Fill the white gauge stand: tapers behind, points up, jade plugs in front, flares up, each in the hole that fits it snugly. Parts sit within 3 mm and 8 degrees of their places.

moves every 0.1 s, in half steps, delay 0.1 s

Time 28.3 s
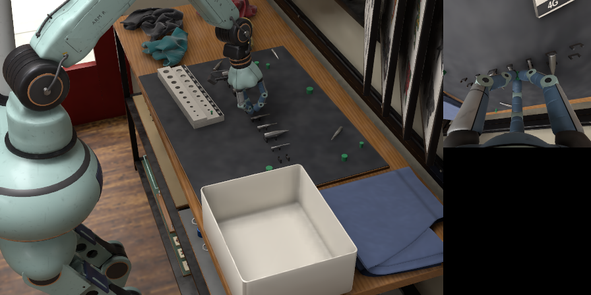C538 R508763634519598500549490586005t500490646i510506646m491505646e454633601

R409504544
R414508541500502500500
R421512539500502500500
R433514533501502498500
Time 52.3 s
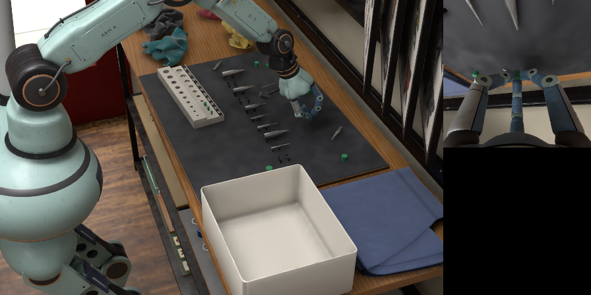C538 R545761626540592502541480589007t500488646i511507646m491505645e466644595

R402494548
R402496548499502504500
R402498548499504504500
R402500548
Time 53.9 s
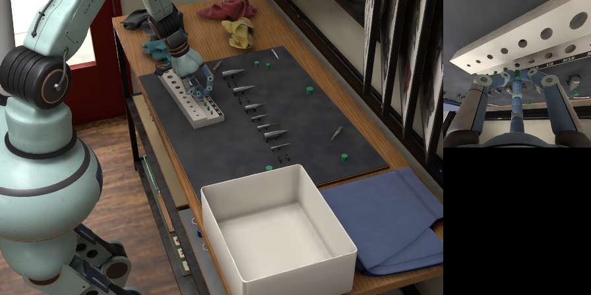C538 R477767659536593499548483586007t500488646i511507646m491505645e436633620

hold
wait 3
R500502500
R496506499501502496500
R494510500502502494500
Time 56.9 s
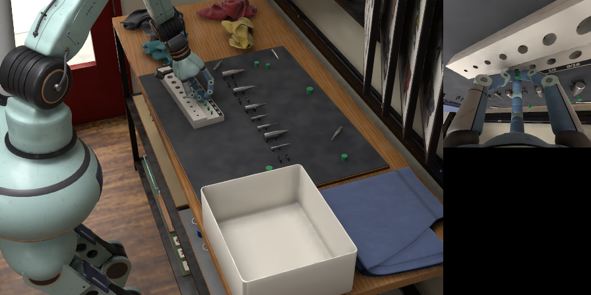C538 R477770659536593496548485586007t500488646i511507646m491505645e437636622

Rt500501500i499498500
Rt500501500i500499500
Rt500498500i502501500m498501500
Rt500496500i504502500m496502500
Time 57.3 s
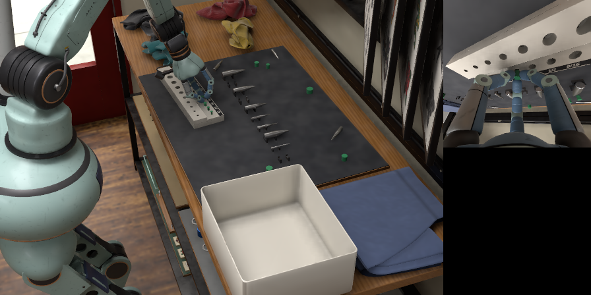C538 R477770659536593496548485586009t500487646i511508646m491505645e437636622

hold
Rt500497500
hold
Rt500498500i503501500
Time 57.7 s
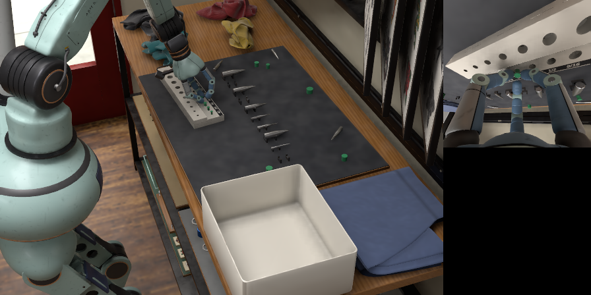C538 R477770659536593496548485586014t500485646i513508646m488507645e437636622

Rt500498500
Ri503502501
Rt500498501
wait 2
R505490504t500495501i505502502m497502501
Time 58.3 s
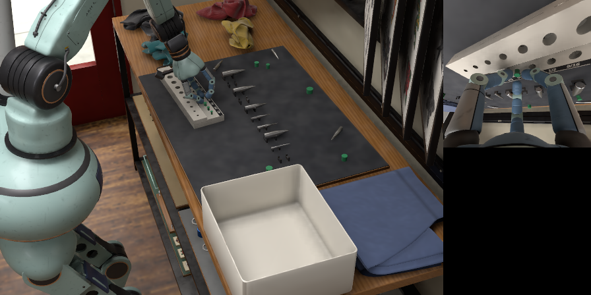C538 R477770659536593496548485586016t500483646i514509646m488507645e437636622

R515478506499498502500t500494501i506502501m496502501
R537474516499496502500t500497500i503501500m496502501
R559476527500494500500t500501500i500499500m497502501
R579480536502494501500
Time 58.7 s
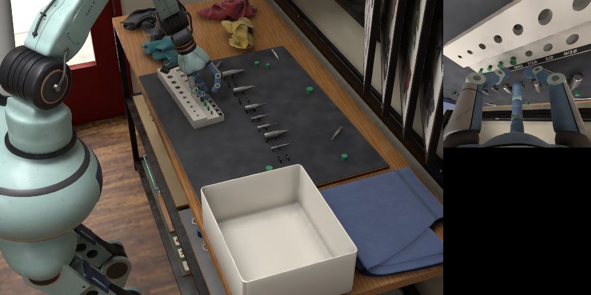C538 R485765662535594497546485588025t500479646i519511647m484509646e439635620

R590486541502492501500t500501500i499499500
R596492545502492501500
R596496545502492499500
R597500545502490499500
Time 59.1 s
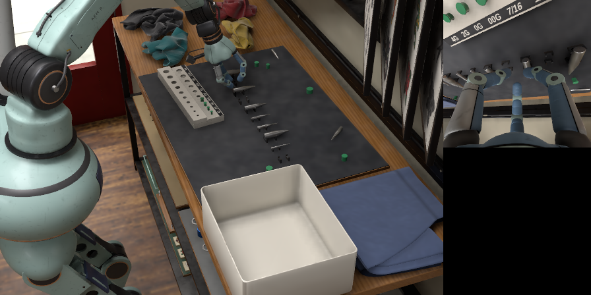C538 R508763673534594501540485590024t500480646i518510647m483510646e447644621

R596502545502490501500
R592506542502492499500
R585510538502492499500
R572514534502492499500
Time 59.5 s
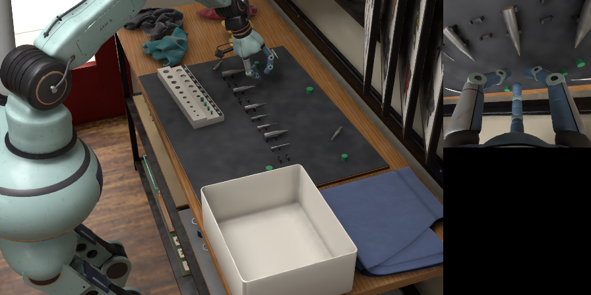C538 R527765682533594504534484593024t500480646i518510647m483510646e454661623

R555514525502494499500
R531512515
R509510505
R500506500
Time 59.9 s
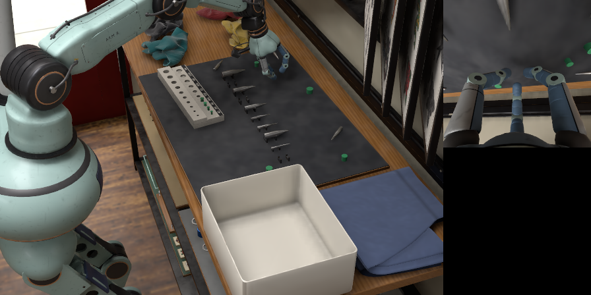C538 R533767685534594505533483593024t500480646i518510647m483510646e457672624

R500502500
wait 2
B500502500
B500507500
B501515500
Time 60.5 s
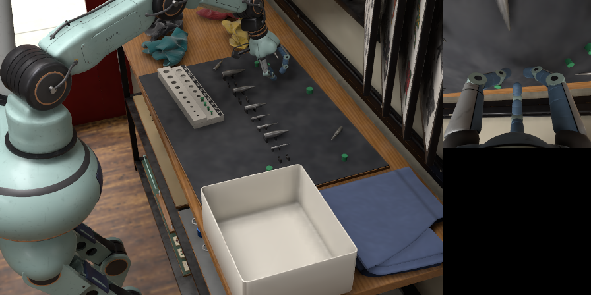C538 R532767686534594505533483593024t500480646i518510647m483510646e457672625

B501522500
B502527500
B502530500
B502531500
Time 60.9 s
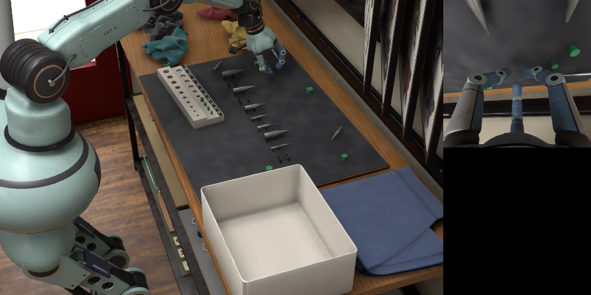C538 R530767695534594505533483593024t500480646i518510647m483510646e454672636

B501530500
B501527500
B501522500
B501516500
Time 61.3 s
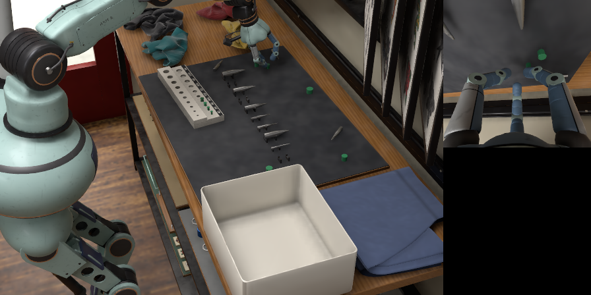C538 R525767709534594505533483593024t500480646i518510647m483510646e450672648

B501508500
hold
hold
hold
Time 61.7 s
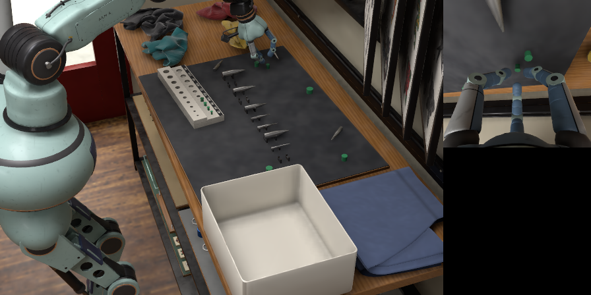C538 R525767710534594505533483593024t500480646i518510647m483510646e450672649

hold
hold
hold
R502502501
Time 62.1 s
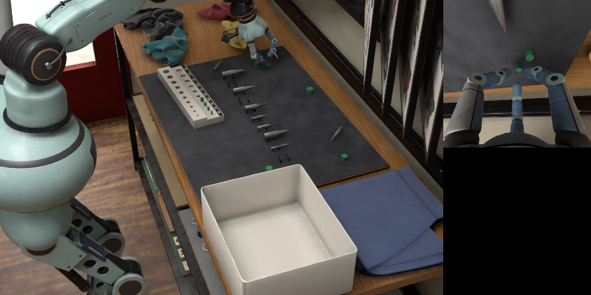C538 R525767710534594505533483593024t500480646i518510647m483510646e450672649

R510508503
R519516507
R523520508
R519522505
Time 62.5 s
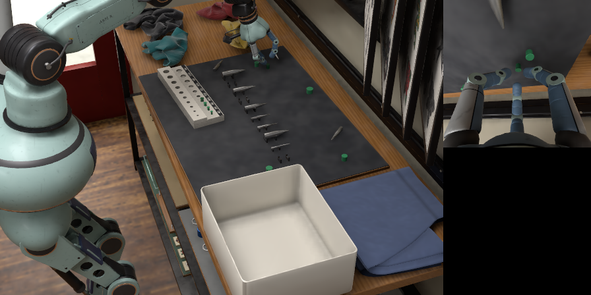C538 R528770712534594505533483593024t500480646i518510647m483510646e451680650

R512522503
R506520502
R502516501
R500510500
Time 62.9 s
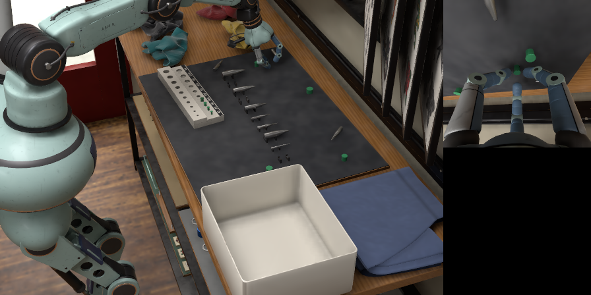C538 R530774712534594505533483593024t500480646i518510647m483510646e451687650

hold
hold
hold
Rt500505500i495497500m504498500
hold
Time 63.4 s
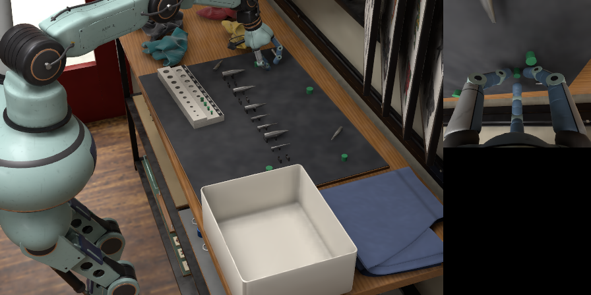C538 R530775712534594505533483593023t500481647i517510647m483510646e451687650

Rt500505500i495497500m504498500
Rt500502500i498499499
Rt500503499i495498498m503498499
hold
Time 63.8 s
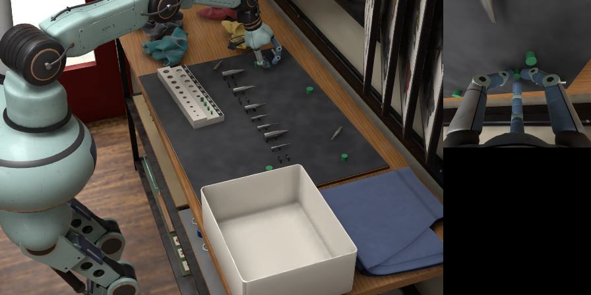C538 R530775712534594505533483593013t500485647i513507646m487508646e451687650

Rt500503499m503498499
Ri498497499
hold
hold
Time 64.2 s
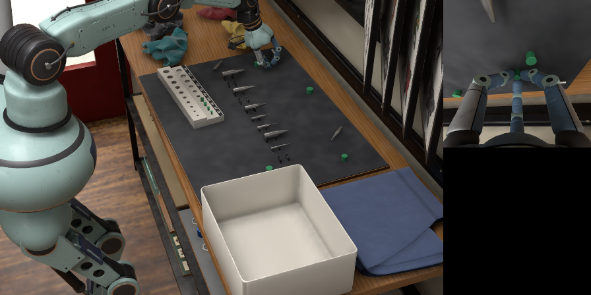C538 R530775712534594505533483593010t500486646i511507646m490506645e451687650

R493488494
R483474485
R464470472499502502500
R446474454499506502500
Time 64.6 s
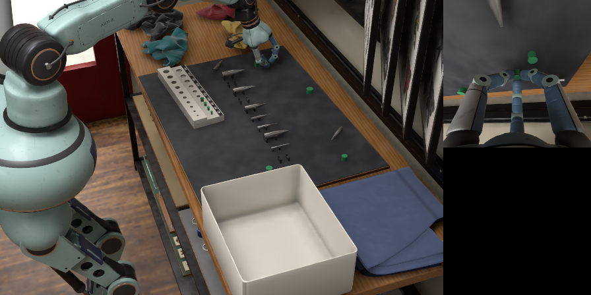C538 R524770707534594505534483593010t500486646i511507646m490506645e450674649

R433476442499508502500
R422480435499508504500
R418486434498506506500
R418488434496506505500
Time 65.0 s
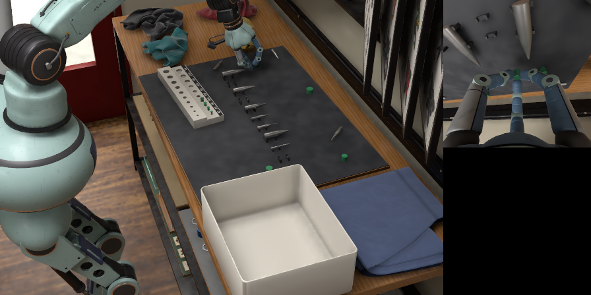C538 R510767695533594504538483591010t500486646i511507646m490506645e445650644

R421492433497508503500
R421494433497508503500
R420496435496508505500
R422500435497508503500
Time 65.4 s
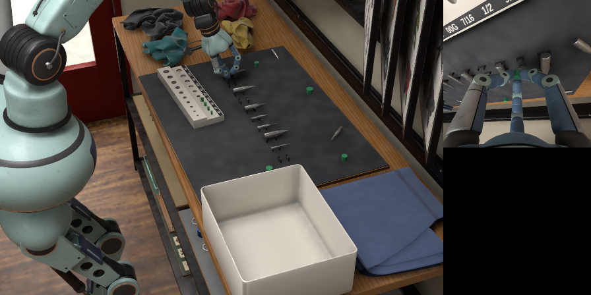C538 R490765679531595501544485589010t500486646i511507646m490506645e439636639

R424504436497508503500
R431504442499506504500
R443508451499506504500
R454510463
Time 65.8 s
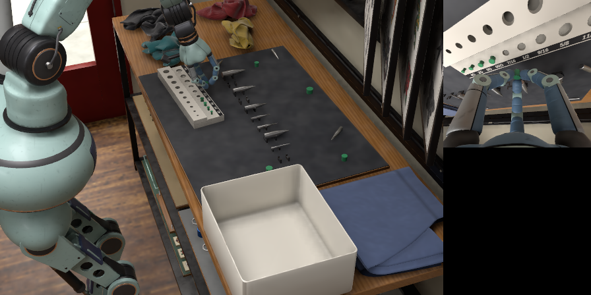C538 R477766668529596499548486587010t500486646i511507646m490506645e435629635

R474510481498502501500t500503499i499496499
R491510494
hold
hold
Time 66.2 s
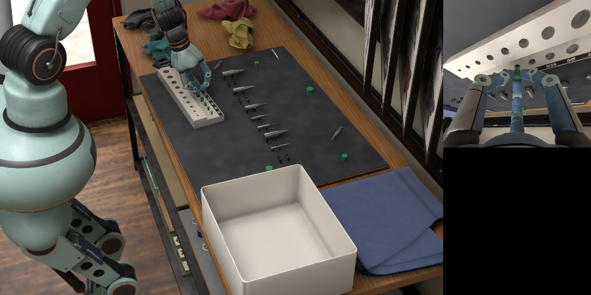C538 R474767665529596498549487586010t500487646i512507647m490506645e435629636

hold
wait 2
R500502500502500501500
R501506498504500499500
R499510498507500498500
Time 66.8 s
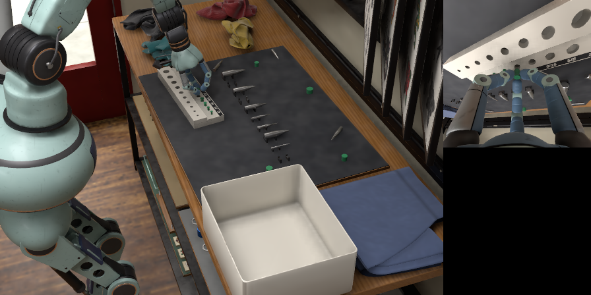C538 R474768665529596499549486586010t500487646i512507647m490506645e435629635

R498510499
R500508500
R504506501
R504506501
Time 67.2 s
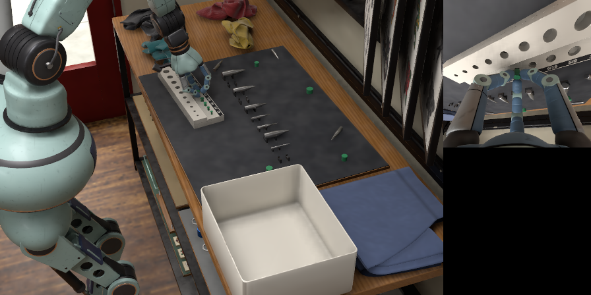C538 R474770665530596501549484586010t500487646i512506647m490506645e436630636

R504504499
R502504499
hold
hold
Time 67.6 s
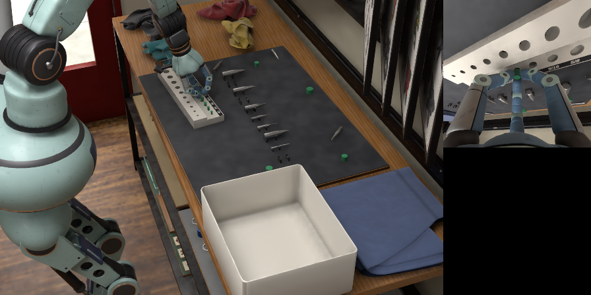C538 R475770665530595501549484586009t500487646i512507647m490506645e436631636

hold
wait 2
Rt500501499i498498499
Rt500501500i500499500
Rt500498500i501501500m499501500
